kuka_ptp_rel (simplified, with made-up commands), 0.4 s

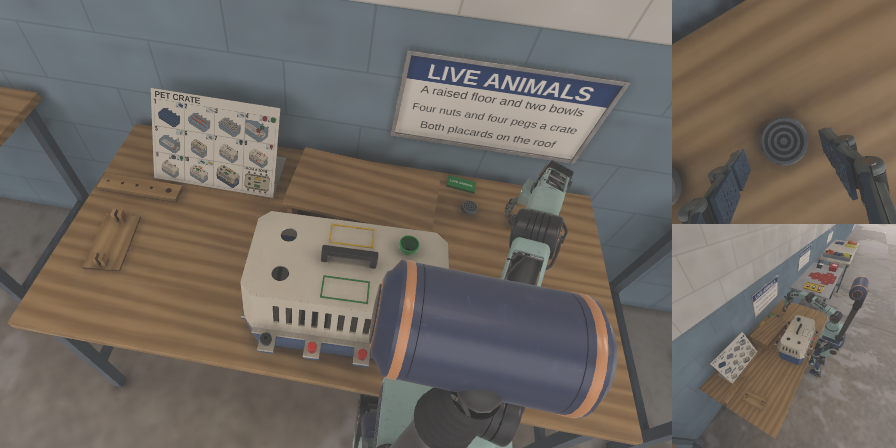R joints 13 71 -15 46 19 48 -12, 749 -234 61, 27 -7 -96, -25 -97 0, 74. Torso joints 315. Base. Camera -223 267 1192, 58 6 -81, 18 -98 5

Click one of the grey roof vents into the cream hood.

PTP_REL {A1 0.59, A2 4.12, A3 0.14, A4 -4.66, A5 -0.08, A6 0.39, A7 0.65}
